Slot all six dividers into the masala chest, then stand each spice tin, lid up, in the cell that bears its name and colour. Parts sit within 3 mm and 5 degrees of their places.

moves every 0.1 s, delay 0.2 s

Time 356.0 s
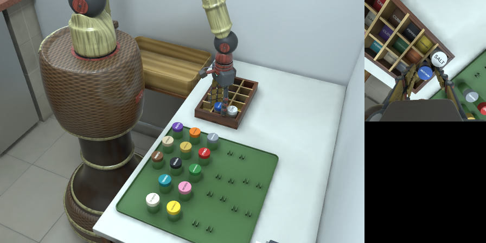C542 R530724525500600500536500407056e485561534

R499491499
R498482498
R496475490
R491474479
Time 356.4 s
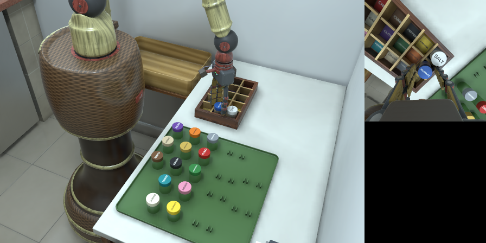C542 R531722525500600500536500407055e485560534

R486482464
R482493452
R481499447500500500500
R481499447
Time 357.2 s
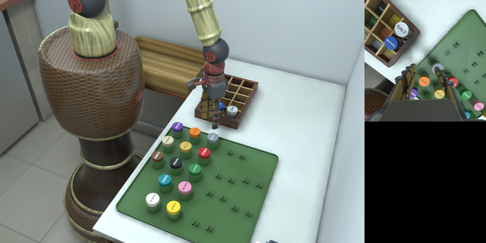C542 R519714490500600501536501407055e473553516

R480499447
R480499448
R481499447
R481499447
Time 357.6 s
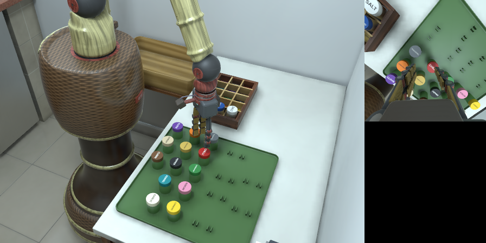C542 R511714467500600501536501407055e468555503

R481499448
R480499449
R481501450
R483504454
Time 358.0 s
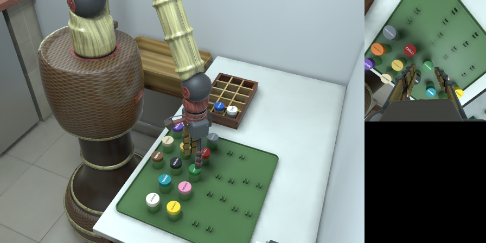C542 R503714444500600501536501407055e463559491

R488509468
R494511483
R498507495
R499501500
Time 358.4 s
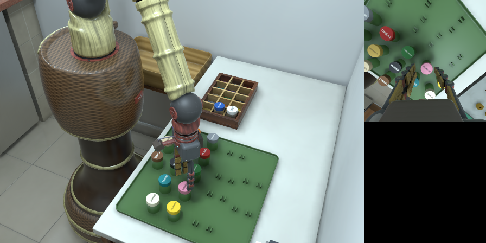C542 R497718427500600501536501407055e459565480

hold
hold
hold
hold
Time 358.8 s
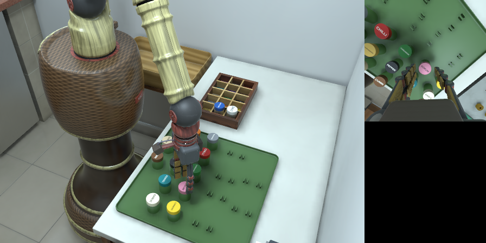C542 R497719426500600500536500407055e459566479

hold
R501498502
hold
R500498502
hold
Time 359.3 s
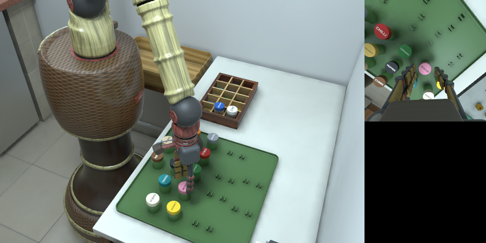C542 R497719426500600500536500407055e459567479

hold
R497498510
R494498521
R490498532
R488498540
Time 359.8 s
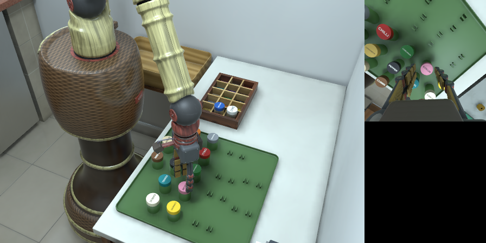C542 R497719429500600501536501407055e459566480

R487498542
R488498539
R491499530
R494499520
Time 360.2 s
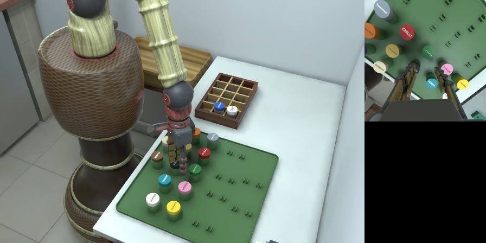C542 R491719445500600500536500407055e458560487

R497498509
R499498503
hold
hold
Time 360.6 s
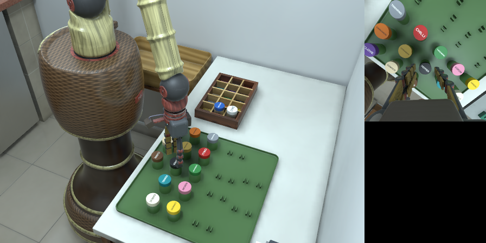C542 R489719452500600500536500407055e457557491

R504498512
R510499523
R515499534
R517498539
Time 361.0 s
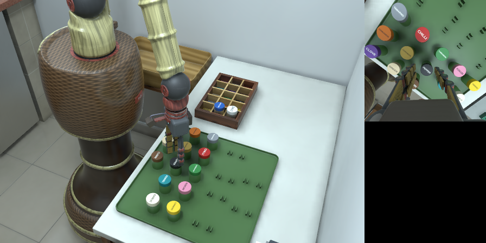C542 R491719455500600500536500407055e458557492

R514498534
R510498522
R504499511
hold
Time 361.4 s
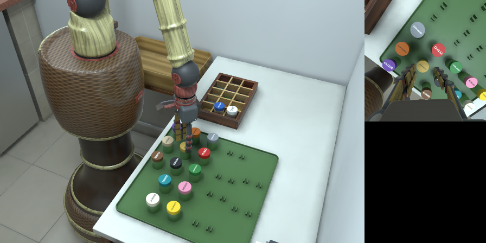C542 R497719470500600499536500407055e462555500

hold
hold
R499507500
R499515500500500500481
